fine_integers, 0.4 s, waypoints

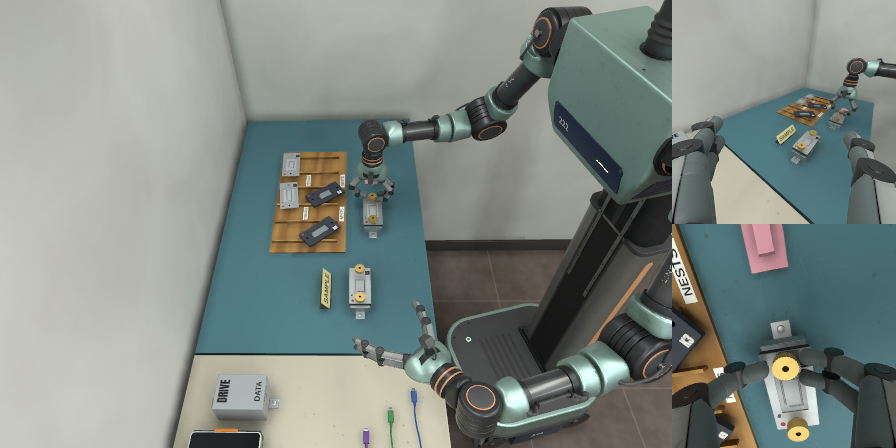R 453 -369 35, 0 0 -100, -93 37 0, 28, tips 0 -23 129, 12 22 131, -12 22 131. L 573 163 225, 37 -91 -18, -93 -38 0, 126, tips 0 75 145, 12 -74 147, -12 -74 147. Base. Camera 757 625 1095, -12 -65 -75, -97 23 -4
45319,-36860,3521,17634,-25991,-59,2796,0,-2297,12898,1152,2237,13080,-1152,2182,13099,57343,16332,22506,16490,-11095,13679,12610,0,7514,14544,1151,-7408,14653,-1152,-7408,14653,0,0,0

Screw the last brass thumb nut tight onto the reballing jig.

45324,-36865,3532,20384,-23883,-72,2795,0,-2281,12903,1151,2247,13072,-1151,2192,13090,57341,16327,22511,16483,-11098,13688,12610,0,7516,14544,1152,-7410,14652,-1151,-7410,14652,-2,-1,-4
